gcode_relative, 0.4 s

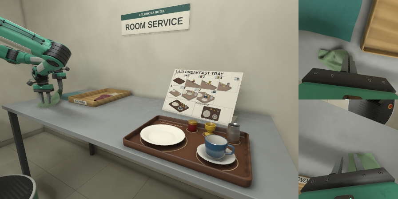R 408 -149 47, 0 0 -100, -48 88 0, 34. L 568 -68 112, 0 -1 -100, 4 -100 1, 2. Base. Camera -118 -1288 335, 83 49 -25, 51 -86 0

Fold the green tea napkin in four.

T1 G91 G1 X6.7 Y9.6 Z-12.1 A0.5 B0.4 C-6.4 S34.4
T2 G91 G1 X0.0 Y0.0 Z0.0 A0.0 B0.0 C0.0 S0.1
